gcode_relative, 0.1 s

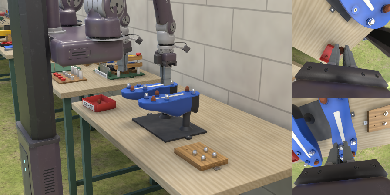R 367 -71 234, 0 -1 -100, -7 -100 1, 16. L 316 226 237, 1 -1 -100, -87 -50 0, 16. Base. Camera -439 -1363 641, 46 84 -30, 87 -49 -1

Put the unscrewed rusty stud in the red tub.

T1 G91 G1 X-2.6 Y26.4 Z0.1 A-0.1 B0.1 C3.3 S11.9
T2 G91 G1 X-8.1 Y25.1 Z-2.6 A0.1 B-0.1 C-1.8 S0.0
